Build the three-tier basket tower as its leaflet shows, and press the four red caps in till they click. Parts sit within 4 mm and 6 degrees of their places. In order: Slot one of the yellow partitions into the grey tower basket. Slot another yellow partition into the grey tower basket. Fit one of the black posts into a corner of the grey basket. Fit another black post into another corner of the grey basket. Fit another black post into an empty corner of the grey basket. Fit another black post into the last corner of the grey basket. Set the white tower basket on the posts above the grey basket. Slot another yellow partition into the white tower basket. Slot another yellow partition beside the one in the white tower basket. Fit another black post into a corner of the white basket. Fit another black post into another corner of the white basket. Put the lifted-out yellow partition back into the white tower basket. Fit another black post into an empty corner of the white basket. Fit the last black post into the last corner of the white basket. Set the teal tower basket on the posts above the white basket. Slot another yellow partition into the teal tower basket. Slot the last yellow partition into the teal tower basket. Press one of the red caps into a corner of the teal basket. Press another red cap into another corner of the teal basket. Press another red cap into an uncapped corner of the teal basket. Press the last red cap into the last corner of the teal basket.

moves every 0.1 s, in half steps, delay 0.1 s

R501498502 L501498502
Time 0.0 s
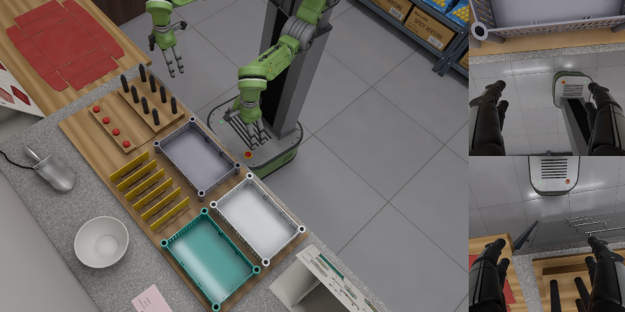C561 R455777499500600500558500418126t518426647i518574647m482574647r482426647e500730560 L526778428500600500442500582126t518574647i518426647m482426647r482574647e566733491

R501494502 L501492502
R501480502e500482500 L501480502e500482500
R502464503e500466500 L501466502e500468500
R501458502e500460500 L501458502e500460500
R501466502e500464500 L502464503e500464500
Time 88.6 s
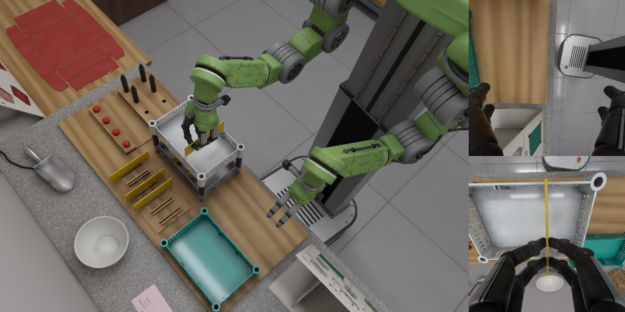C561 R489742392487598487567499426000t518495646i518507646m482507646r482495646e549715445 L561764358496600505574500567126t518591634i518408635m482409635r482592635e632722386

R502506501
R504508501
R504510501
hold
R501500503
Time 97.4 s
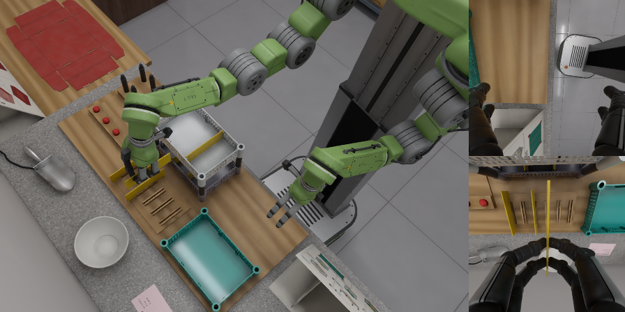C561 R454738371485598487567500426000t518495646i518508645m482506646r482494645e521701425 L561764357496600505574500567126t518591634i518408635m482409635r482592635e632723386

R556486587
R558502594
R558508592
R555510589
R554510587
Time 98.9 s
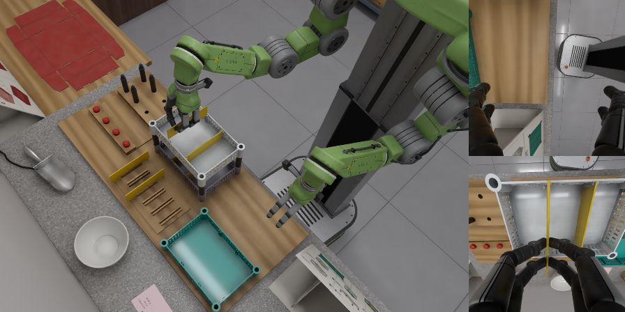C561 R476741407487598487568500426000t518495646i518508645m482506646r482494645e544714449 L561764358496600505574500567126t518591634i518408635m482409635r482592635e631723386

R503500503
R504502501
R502504501
R502506501
R502508501
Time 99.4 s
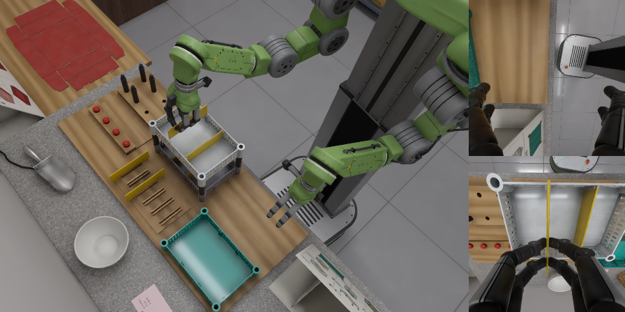C561 R476742407488598486569499428000t518495646i518508645m482506646r482494645e544714449 L561764358496600505574500567126t518591634i518408635m482409635r482592635e631723386

R502508501
R502506501
hold
hold
R504498501
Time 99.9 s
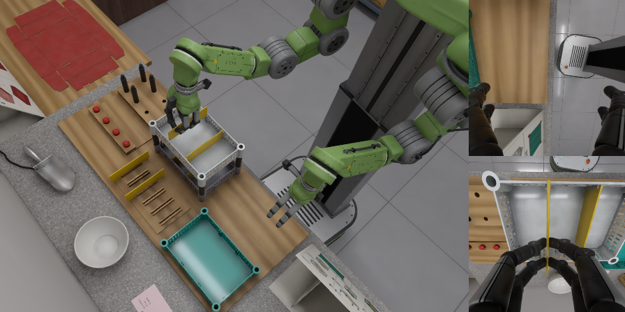C561 R476744407488598486569499428000t518495646i518508645m482506646r482494645e544715450 L561764358496600505574500567126t518591634i518408635m482409635r482592635e631723386

hold
R502506501
R502516501
R502524501t500527482i500461471
R502526501
R502526501
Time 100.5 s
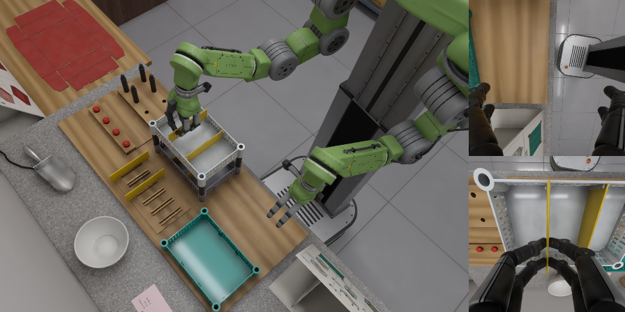C561 R476749407488598486569499428000t518495646i518507645m482506646r482494645e545718450 L561764358496600505574500567126t518591634i518408635m482409635r482592635e631723386

R504524501
R503518503
R501512503
R502506501
R502502501
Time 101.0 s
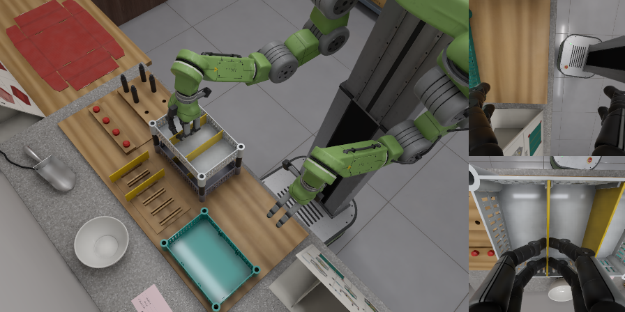C561 R476753407488598486569499428000t518495646i518507645m482506646r482494645e546721450 L561764358496600505574500567126t518591634i518408635m482409635r482592635e631723386

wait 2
R502498501t500514493i500478488m500477488r500521489
R502496501t500499500i500499500m500499500r500501500
Ri500501500m500501500r500499500
Rt500499500i500501500m500501500
Rt500499499i500501499m500501499r500499499
Rt500498499i500502499m500502499r500498499
